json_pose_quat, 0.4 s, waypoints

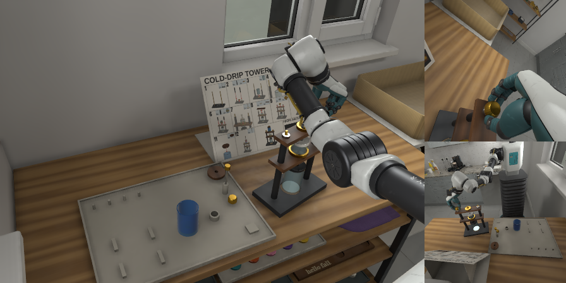R 583 -497 274, 0 1 -100, -21 -98 -1, 21, tips 15 29 124, 23 65 125, 6 65 125, -10 43 56, -22 41 51. Base. Camera 11 274 825, 66 -45 -60, -54 -84 4
{"arm": {"position": [0.583, -0.497, 0.274], "rotation": [0.003, -0.994, 0.106, 0.000], "gripper": 0.021, "thumb": [0.015, 0.029, 0.124], "index": [0.023, 0.065, 0.125], "middle": [0.006, 0.065, 0.125], "ring": [-0.010, 0.043, 0.056], "little": [-0.022, 0.041, 0.051]}, "base": [0.000, 0.000, 0.000]}

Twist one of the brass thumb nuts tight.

{"arm": {"position": [0.582, -0.498, 0.274], "rotation": [0.003, -0.999, -0.050, 0.001], "gripper": 0.029, "thumb": [0.015, 0.024, 0.124], "index": [0.024, 0.069, 0.125], "middle": [0.006, 0.069, 0.125], "little": [-0.021, 0.041, 0.052]}}
